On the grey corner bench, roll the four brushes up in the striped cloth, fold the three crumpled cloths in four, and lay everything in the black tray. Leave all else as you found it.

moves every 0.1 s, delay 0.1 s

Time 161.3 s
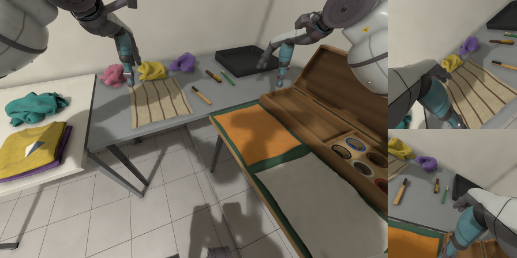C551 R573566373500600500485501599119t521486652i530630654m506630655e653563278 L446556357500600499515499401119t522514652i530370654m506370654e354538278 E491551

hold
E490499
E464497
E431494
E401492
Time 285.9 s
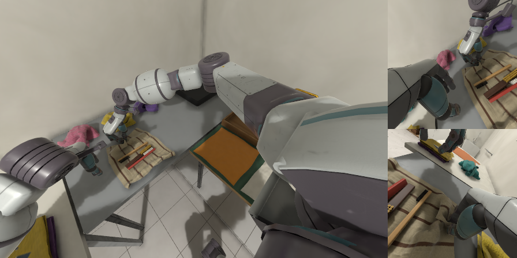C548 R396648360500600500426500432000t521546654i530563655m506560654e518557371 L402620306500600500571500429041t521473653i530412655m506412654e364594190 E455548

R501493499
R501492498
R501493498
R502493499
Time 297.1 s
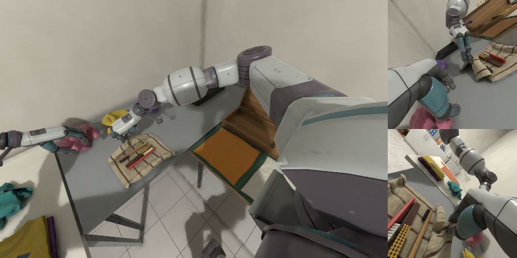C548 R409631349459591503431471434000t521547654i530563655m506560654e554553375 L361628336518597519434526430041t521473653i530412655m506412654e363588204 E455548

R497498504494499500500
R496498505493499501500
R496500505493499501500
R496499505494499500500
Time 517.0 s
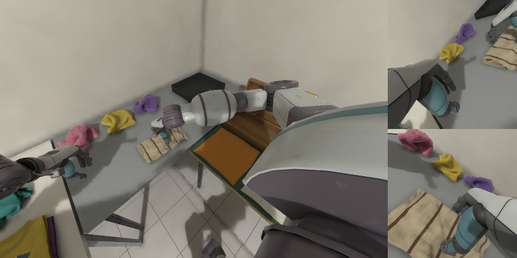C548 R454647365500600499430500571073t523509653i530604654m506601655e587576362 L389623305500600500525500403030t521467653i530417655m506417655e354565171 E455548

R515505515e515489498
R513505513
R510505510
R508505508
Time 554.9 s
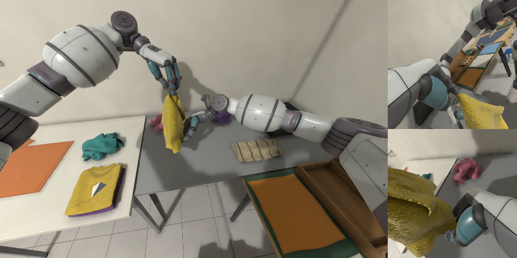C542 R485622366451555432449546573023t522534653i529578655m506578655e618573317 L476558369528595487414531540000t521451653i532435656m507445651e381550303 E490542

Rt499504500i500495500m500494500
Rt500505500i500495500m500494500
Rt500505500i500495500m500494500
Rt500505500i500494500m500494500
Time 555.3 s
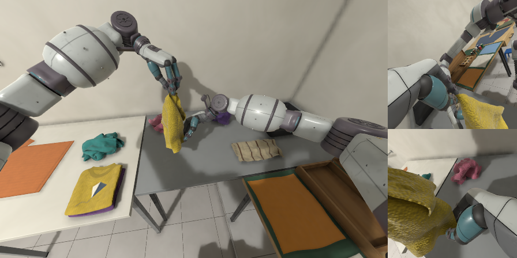C542 R485622366451555432449546573011t521540653i529572655m506570655e618573317 L476558369528595487414531540000t521451653i532435656m507445651e381549303 E490542

Rt500505500i500494500m500494500
Rt500505500i500494500m500494500
Rt500505500i500494500m500495500
Rt500505500i500494499m500497499
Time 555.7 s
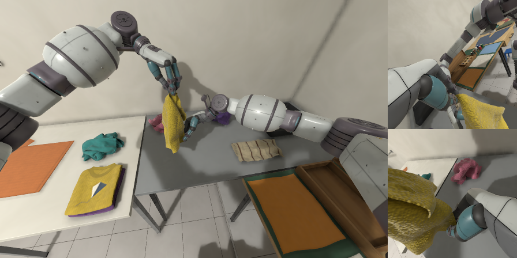C542 R485622366451555432449546573000t522545654i529566655m506563655e618573317 L476558369528595487414531540000t521451653i532435656m507445651e381549303 E490542

Rt500507499
Rt500509497i500493497m500497498
Rt502523492i499484494m501493497
Rt504534485i499476489m501489494
Rt504538483i498473488m501489494
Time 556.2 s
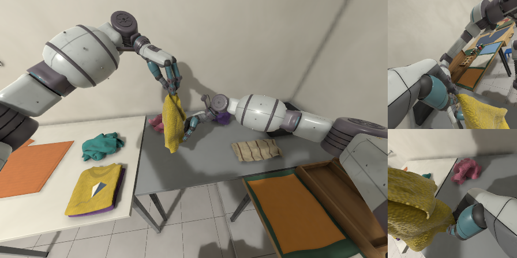C542 R485622366451555432449546573000t522546654i530565655m506560654e618573317 L476558369528595487414531540000t521451653i532435656m507445651e381549303 E490542

hold
hold
hold
hold
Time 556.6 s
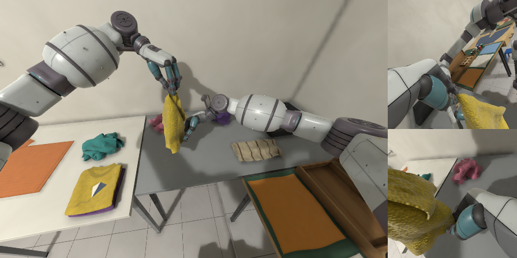C542 R485622366451555432449546573000t522546654i531563655m505556653e618573317 L476558369528595487414531540000t521451653i532435656m507445651e381549303 E490542

hold
hold
hold
hold
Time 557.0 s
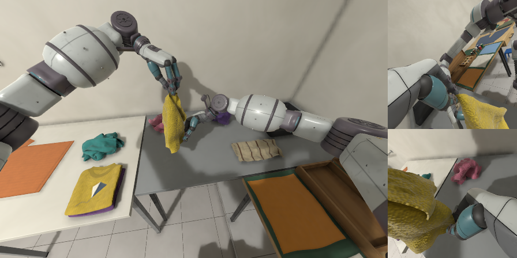C542 R485622366451555432449546573000t522546654i531563655m505556653e618573317 L476558369528595487414531540000t521451653i532435656m507445651e381549303 E490542

R505498502501500500500 L498501500499497501500
R510496503502501500500 L496502499498493501500e489497493
R515493505504502499500 L493504499497489502500
R519491506505503499500e516488492 L491504499497486503500
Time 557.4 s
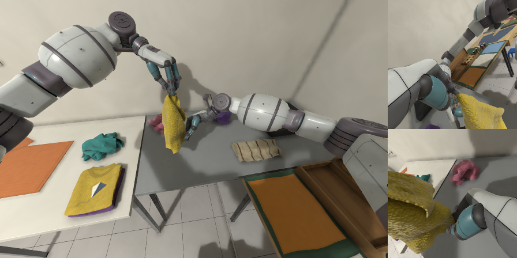C542 R488621367451556434450544575000t522546654i531563655m505556653e620573315 L475558368528595487411531534000t521451653i532435656m507445651e379549302 E490542

R520489507506503499500 L491505499497484503500
R520490507506503499500 L491504499497484502500
R519489507506502499500 L491505499497484502500
R519489506506502499500 L491505500497484503500
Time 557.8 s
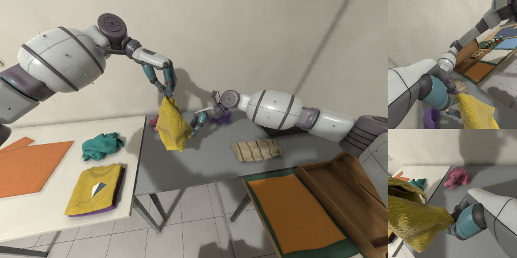C542 R496617371449563441454538580000t522546654i531563655m505556653e627568312 L471560368526596489405528511000t521451653i532435656m507445651e371549296 E490542

R518489506505503499500 L492505500497484503500e482493484
R517489506505503500500 L493505500497484503500
R516488506506502500500 L493505500497484503500
R514488505506502499500 L492505500497484503500
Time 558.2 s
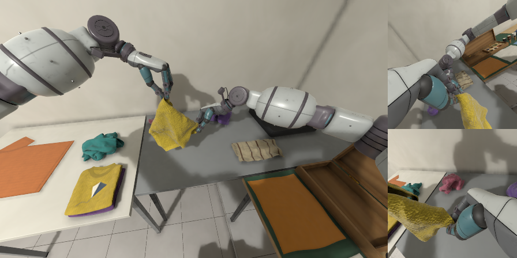C542 R503613373447568449458532585000t522546654i531563655m505556653e633565308 L468563368524597490403522487000t521451653i532435656m507445651e364547290 E490542

R513487505506503499500 L492505500497484503500
R511487505505503499500 L493505500497484503500
R511487505505503499500 L494505501497484503500e489490488
R509487504506502499500 L495504501498484502500e488488486
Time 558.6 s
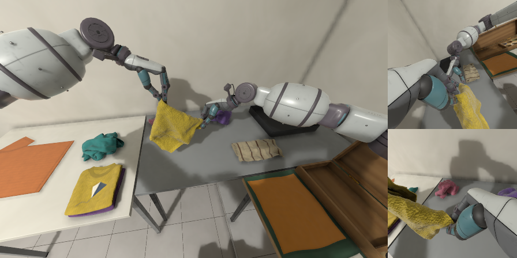C542 R509607376446572457462525589000t522546654i531563655m505556653e637562304 L465565368522597491408517463000t521450653i532435656m507445651e359544284 E490542

R508487503506501498500 L495505501497484501500
R507486504505501498500 L494506501497484500500
R506486504504501497500 L494506501497484499500
R506485504505501497500e504489498 L494506501497484499500
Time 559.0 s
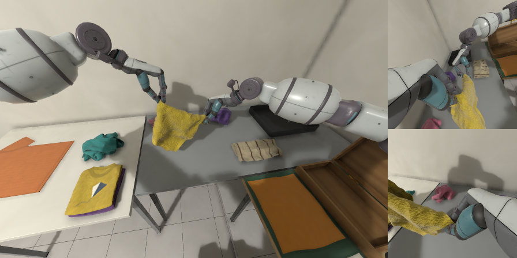C542 R512601378448578464464518592000t522546654i531563655m505556653e640558301 L462568369523597491421513440000t521450653i532435656m507445652e353541278 E490542

R506485503505501497500 L494505502496484499500
R506484503505501497500 L495506501496484499500
R505484503505501497500 L495506502497484499500e493492490
R505483503505501497500 L495505502497484499500
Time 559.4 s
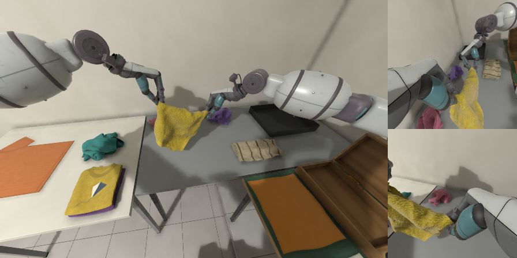C542 R515595380451582471466513593000t522546654i531563655m505556653e642554300 L460571370526596491438510422000t521450653i532435656m507445652e350538274 E490542

R504483503505500497500 L495505502497484498500
R504483503505500497500 L496507502496484499500
R503483503505501497500 L495506502497484499500
R503482503505501497500 L496505502497484499500
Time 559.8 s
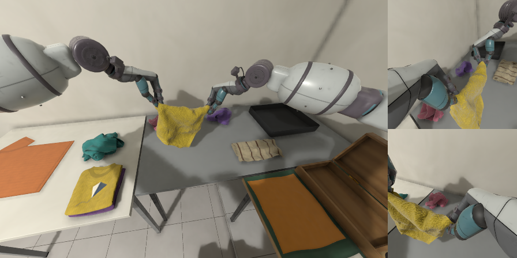C542 R517589381454586477467508594000t522547654i531563655m505556653e643552300 L458573371530595492456507411000t521450653i532435656m507445652e349537272 E490542

R502482502504501497500 L496506502496483499500e498494497
R501481502504501497500e500490501 L497506502496484499500e500493500
R501483502504500497500 L497506503497486499500e500496500
R501486501504500498500 L498504503498488499500e501497501
